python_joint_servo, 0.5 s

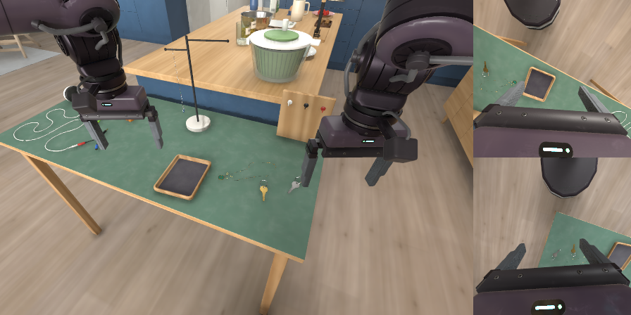R joints 146 43 -119 117 -84 40 156, 405 -190 236, -1 0 -100, 0 100 0, 110. L joints 138 32 -127 90 -84 39 137, 516 221 233, -1 0 -100, 0 100 0, 110. Torso joints 607. Base. Camera 141 0 542, 72 -1 -69, -2 -100 0
right.servo_j([2.553, 0.745, -2.082, 2.046, -1.462, 0.701, 2.725])
right.gripper.move(0.110)
left.servo_j([2.406, 0.556, -2.214, 1.564, -1.462, 0.682, 2.385])
left.gripper.move(0.110)
torso.move(0.607)
base.move(0.000, 0.000, 0.000)

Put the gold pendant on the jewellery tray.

right.servo_j([2.564, 0.755, -2.074, 2.064, -1.466, 0.704, 2.736])
left.servo_j([2.419, 0.570, -2.208, 1.587, -1.466, 0.678, 2.395])
base.move(0.042, -0.002, -0.105)
